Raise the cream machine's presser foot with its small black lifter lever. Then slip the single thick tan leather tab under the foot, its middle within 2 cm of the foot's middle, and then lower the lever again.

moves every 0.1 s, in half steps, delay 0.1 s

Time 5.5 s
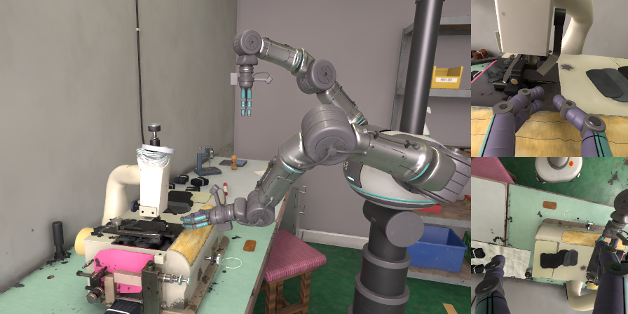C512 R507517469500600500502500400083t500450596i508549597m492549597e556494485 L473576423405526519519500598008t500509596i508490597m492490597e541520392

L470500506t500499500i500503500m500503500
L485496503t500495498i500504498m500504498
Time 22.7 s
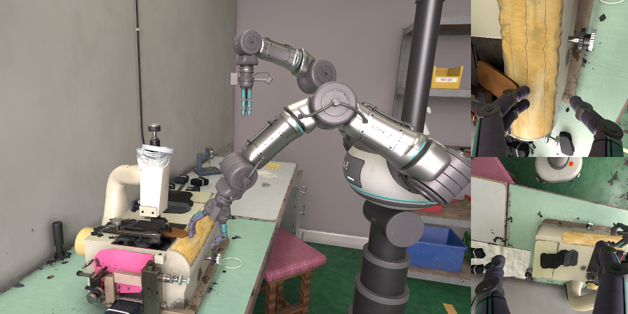C512 R507517469500600500502500400083t500450596i508549597m492549597e556494485 L484581412458590509588543481038t500526597i508476597m492475597e547510412

L485498503
L485496505
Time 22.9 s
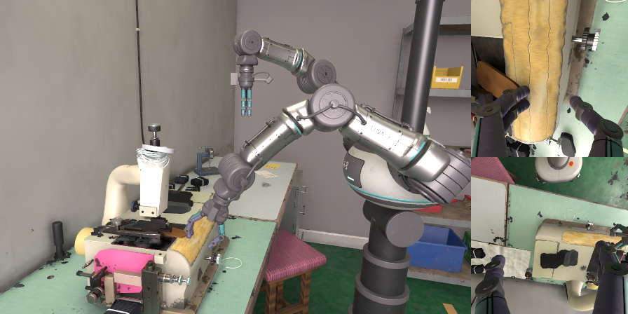C512 R507517469500600500502500400083t500450596i508549597m492549597e556494485 L483581412458590509588543481038t500526597i508476597m492476597e546511412

L483496503
L485498503e493512495
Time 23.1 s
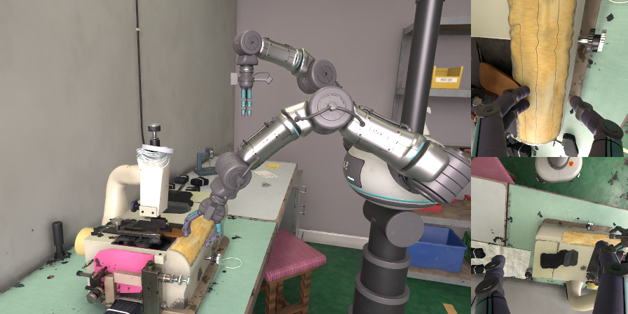C512 R507517469500600500502500400083t500450596i508549597m492549597e556494485 L481581412458590509588543481038t500526597i508476597m492476597e546512412

L487498504e493508493
hold
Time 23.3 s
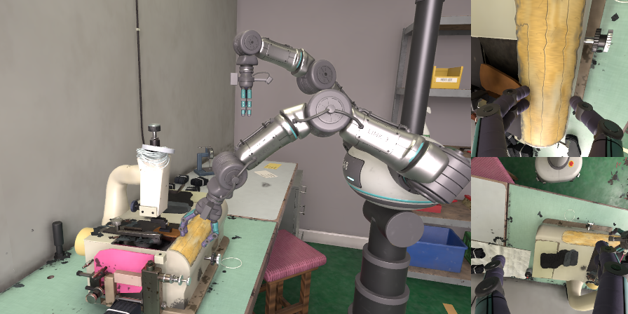C512 R507517469500600500502500400083t500450596i508549597m492549597e556494485 L479581413458590509588543481039t500526597i508476597m492475597e545513412

hold
hold
